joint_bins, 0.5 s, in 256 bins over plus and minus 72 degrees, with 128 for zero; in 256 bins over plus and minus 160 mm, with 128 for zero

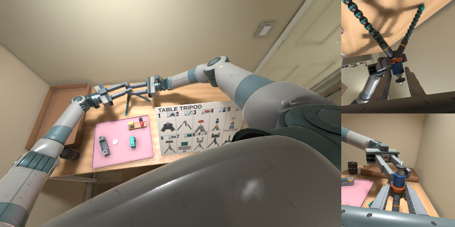R joints 61 23 -113 54 35 46 -146, 713 -8 938, 30 94 -14, 95 -31 0, 40. L joints 40 22 -53 60 132 -48 77, 710 -2 975, 23 -96 -18, 97 21 9, 40. Torso joints 904. Base. Camera 118 -26 1611, 44 -20 -87, -40 -92 0

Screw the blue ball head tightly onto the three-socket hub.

128 128 128 128 128 128 128 61 126 124 133 120 134 120 124 79 128 128 128 128
